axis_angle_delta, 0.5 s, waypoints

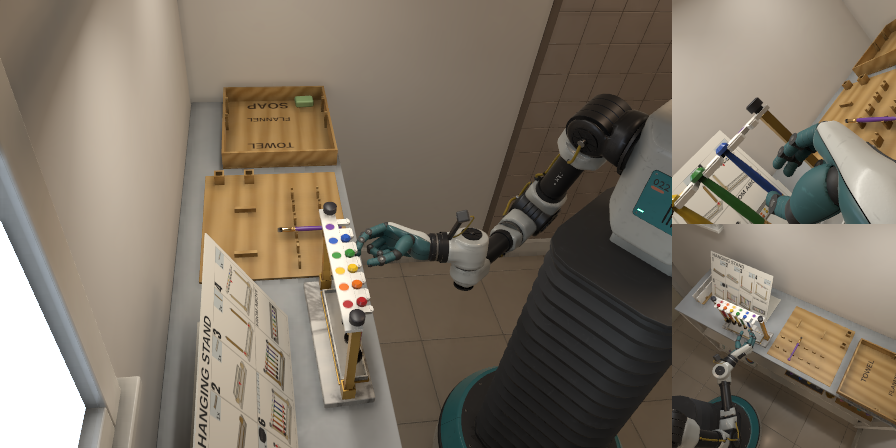R 444 -374 173, 99 -8 -10, -7 -99 8, 24, tips 15 27 124, 24 66 125, 6 66 125, -10 40 66, -21 39 60. Base. Camera 1075 166 1016, -52 -52 -68, -74 67 6

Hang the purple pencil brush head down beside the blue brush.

position: -6.2 -3.0 -1.6; rotation: -0.46 0.88 -0.14 38.5; gripper: 2.5; thumb: 0.0 0.0 0.0; index: 0.0 0.0 0.0; middle: 0.0 0.0 0.0; ring: 0.0 0.0 0.0; little: 0.0 0.0 0.0
base: 0.0 0.0 0.0
